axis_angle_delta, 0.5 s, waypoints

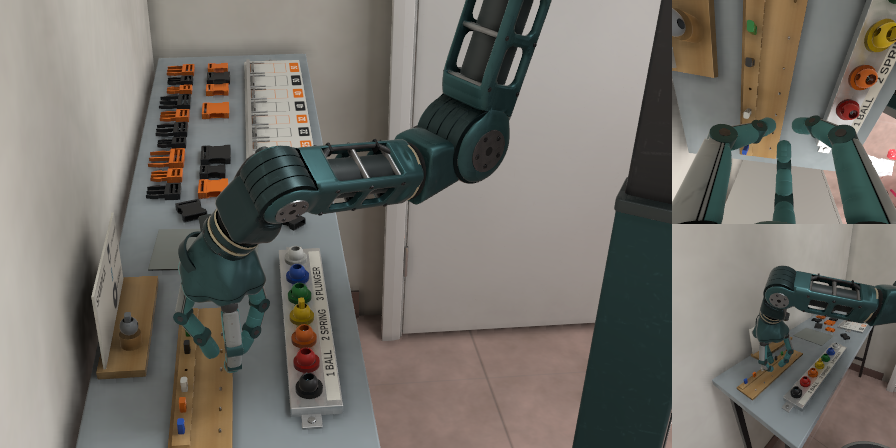R 309 344 67, 0 -1 -100, -98 -22 0, 24, tips 0 -20 152, 17 10 152, -18 10 152. Base. Camera -186 1033 738, 39 -77 -51, -89 -46 0

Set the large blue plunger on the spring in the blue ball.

position: 0.7 9.3 -1.5; rotation: 0.04 0.00 -1.00 10.1; thumb: 0.0 0.1 0.0; index: 0.0 0.0 0.0; middle: 0.0 0.0 0.0
base: 0.0 0.0 0.0
